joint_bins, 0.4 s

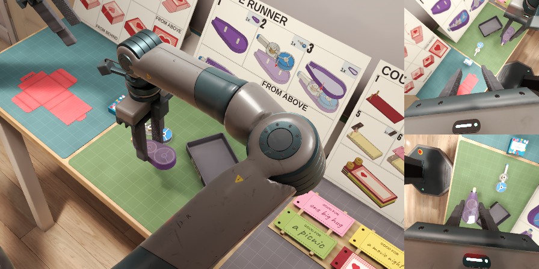R joints 116 22 -99 109 -67 84 -8, 513 -42 126, 0 0 -100, 100 2 0, 43. L joints 117 51 -82 105 112 -88 8, 574 215 282, 25 -34 -91, -79 -61 1, 60. Torso joints 526. Base. Camera -16 -537 999, 54 37 -76, 58 -81 2

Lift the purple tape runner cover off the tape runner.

135 96 147 88 140 148 85 66 108 144 147 137 148 160 84 120 128 128 128 128
